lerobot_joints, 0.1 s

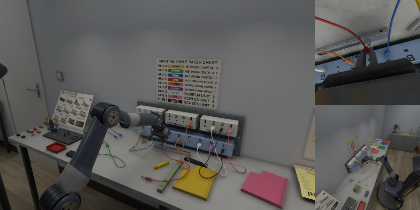R joints 12 44 61 9 43 -17, 716 -119 67, 54 0 -84, 1 100 0, 12. Torso joints 337. Base. Camera -266 -575 640, 85 43 -29, 45 -89 -1
{"j1.pos": 12.5, "j2.pos": 44.3, "j3.pos": 61.1, "j4.pos": 9.5, "j5.pos": 43.2, "j6.pos": -16.8, "grip.pos": 11, "t1.pos": 336.9, "forward.pos": 0.0, "left.pos": 0.0, "turn_left.pos": 0.0}

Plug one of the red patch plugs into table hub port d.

{"j1.pos": 12.5, "j2.pos": 44.3, "j3.pos": 61.1, "j4.pos": 9.5, "j5.pos": 43.2, "j6.pos": -16.8, "grip.pos": 0, "t1.pos": 337.0, "forward.pos": 0.0, "left.pos": 0.0, "turn_left.pos": 0.0}
